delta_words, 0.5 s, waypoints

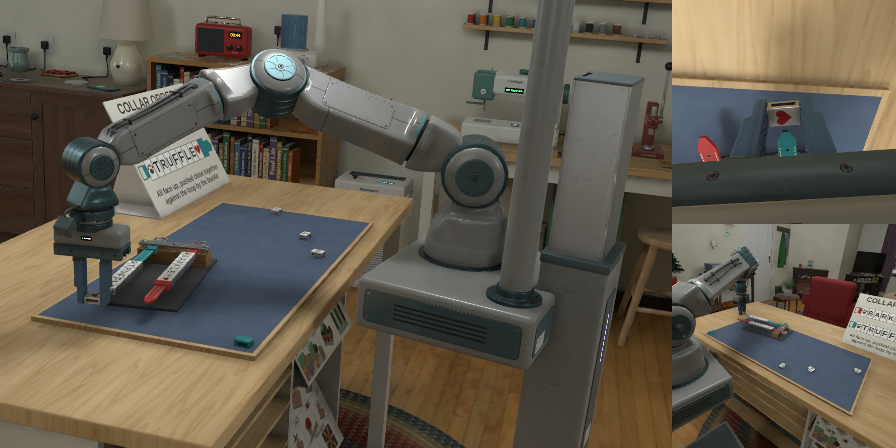R -362 538 1332, 0 100 1, -99 0 12, 27. Camera 601, 2 28 96, 100 -6 0

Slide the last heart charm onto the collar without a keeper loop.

R right 4 down 4 away 22 cw 2 close 10
